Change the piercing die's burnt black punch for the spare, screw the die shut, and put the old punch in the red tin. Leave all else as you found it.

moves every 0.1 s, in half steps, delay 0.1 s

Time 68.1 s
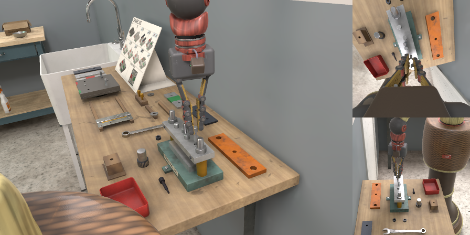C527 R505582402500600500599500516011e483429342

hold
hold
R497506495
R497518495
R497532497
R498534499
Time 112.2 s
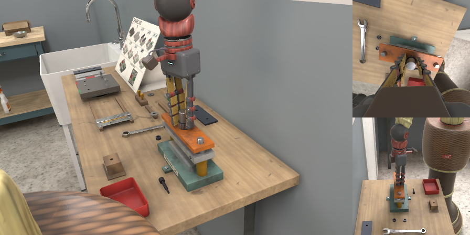C527 R499585413500600500547500412031e480434349

R499496498501616502500
R499496498501614502500
R499496498501614502500
R499496498500616500500
R499496498500616500500
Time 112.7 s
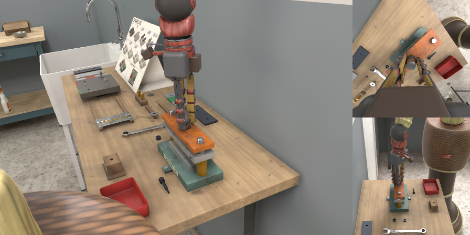C527 R499585413500600500451500413031e480434349

R499496498500616500500
R499496498500608500500
R499496498500572500500
R498496499500532500500
hold
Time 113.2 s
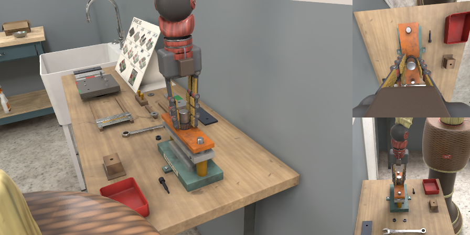C527 R498585413500600500406500465031e480434349

hold
R499496498500502500512
hold
hold
hold
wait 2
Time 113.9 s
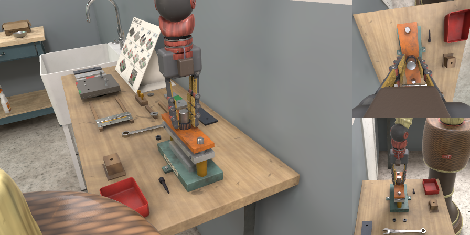C527 R499585413500600500406500466042e480434349

R499496498502494501500
R499488498502468501500
R499476498501440498500
R499458498501420498500
R497448497501410498500
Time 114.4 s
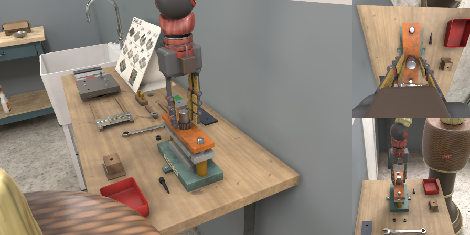C527 R499582413500600500418500442043e479432347

R497442497500402500500
R494444492498396499500
R485454481498392499500
R473466471500388500500
R460480459500386500500
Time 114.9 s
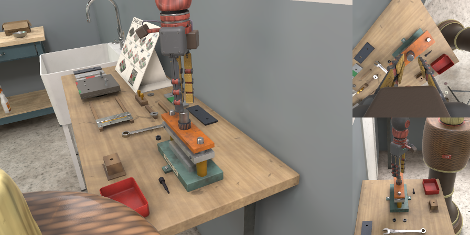C527 R497570411500600500493500400043e476424340

R454490451500386500488
R452502449501386498500
R457512452501386498500
R462528458498390499500
R468544466498392499500
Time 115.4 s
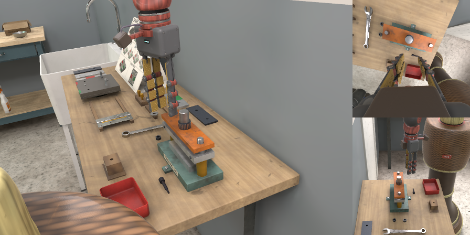C527 R486570400500600501580500440040e471420335

R477556477500396500500
R485564481500402500500
R491564487500408500500
R493566490500418500500
R497566495500442500500
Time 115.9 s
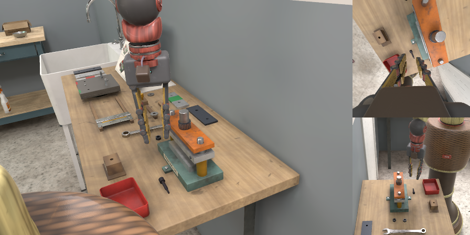C527 R482586395500600500598500521031e471428342

R499566496500468500500
R499562496
R499554498502498499500
R499540498
R499526498
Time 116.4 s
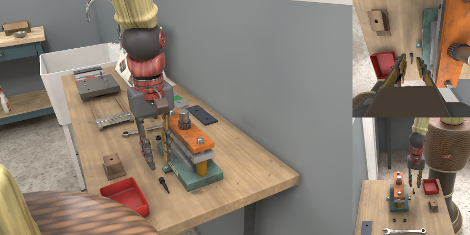C527 R481602395500600499591500541031e472439350

R499510498
hold
hold
R500496500
hold
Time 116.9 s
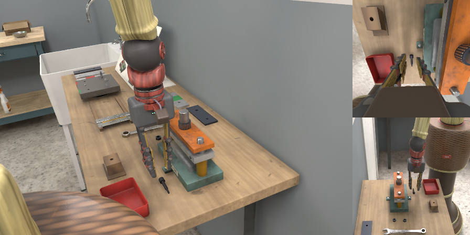C527 R481605395500600500592500540031e473440351

R501506498
R502520494
R502536492
R502544494
R499538496
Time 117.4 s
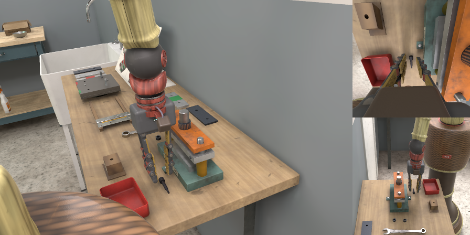C527 R482611394500600500592500540031e474446354

R499518498
hold
hold
R499496496500498500470
Re506500516
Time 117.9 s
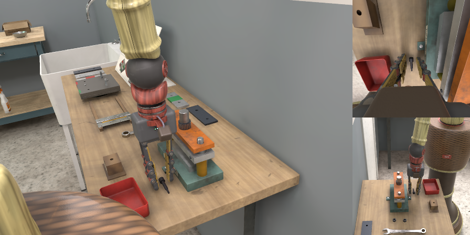C527 R482614394500600500591500541031e474448355

hold
hold
hold
hold
hold
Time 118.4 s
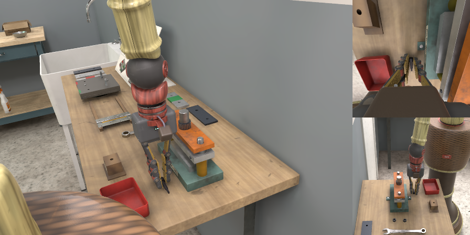C527 R482614394500600500591500541014e474447355

hold
hold
hold
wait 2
R501474498
R499452498
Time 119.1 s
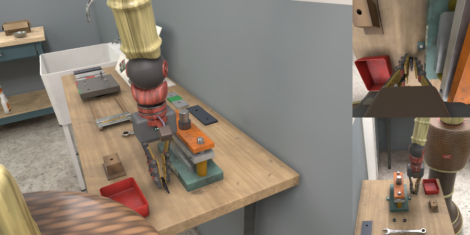C527 R482614394500600500591500541013e474446355

R493430494
R482430484
R454448470500498500500
R426472452499496502500
R409494441500494500500
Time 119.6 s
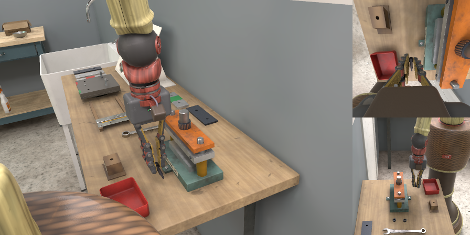C527 R476600390500600500591500542013e468435347

R409500441
R427512450498496501500
R454520466e473514515
R480516484499498502500
hold
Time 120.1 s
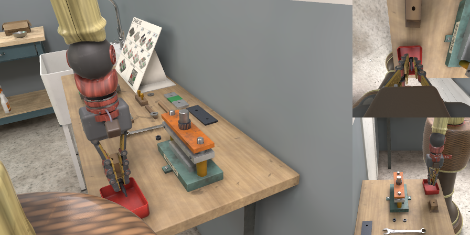C527 R459603378501600500589500545013e458434346

R502498499
hold
hold
hold
hold
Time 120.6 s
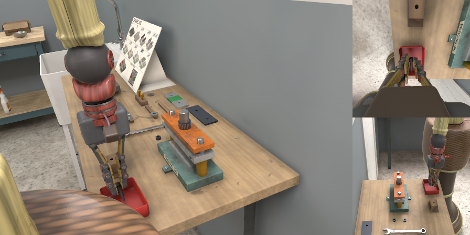C527 R459603378500600500589500545013e458434346

R502498501
hold
hold
hold
R502514499
R504532501
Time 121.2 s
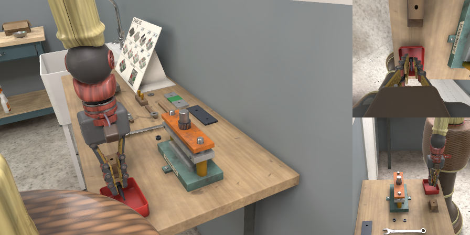C527 R459603379500600500589500545013e458435347

R504546499
R502546499500500500514
R501530496
R501510498502500501500
hold
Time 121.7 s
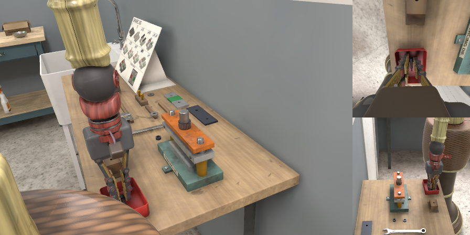C527 R459613379500600500589500545015e459443352

hold
hold
hold
hold
hold
R501472498
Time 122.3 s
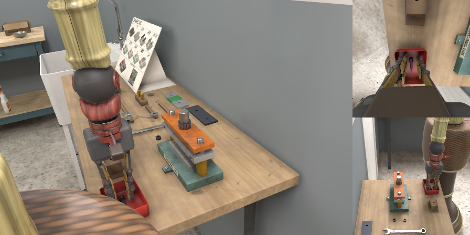C527 R459613379500600500589500545027e459443352

R501442498
R501406498
R501388496500500500533
R501376498
R501378498
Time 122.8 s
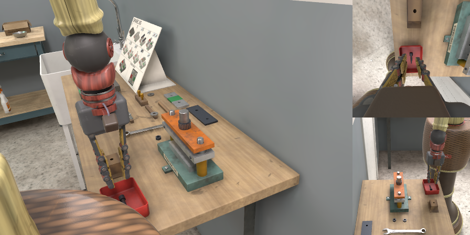C527 R459592379500600501589499545027e459425339

R501398498
R501424498
R500458500
hold
hold
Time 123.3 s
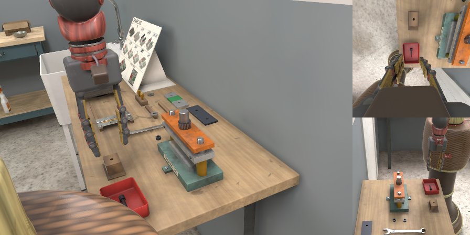C527 R459576379500600501589500545058e458415328

hold
hold
hold
hold
hold
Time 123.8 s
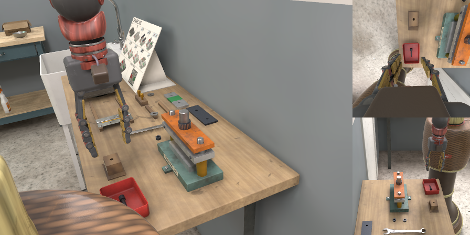C527 R459576379500600500589500545060e458415328

hold
hold
hold
hold
hold
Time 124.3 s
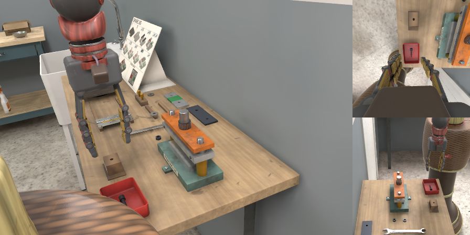C527 R459576379500600500589500545060e458415328

hold
hold
hold
hold
hold
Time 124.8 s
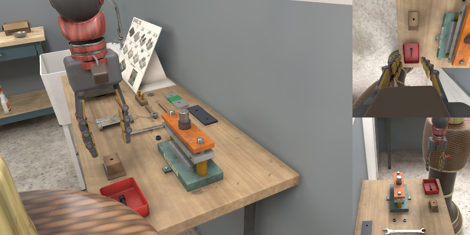C527 R459576379500600500589500545060e458415328

done
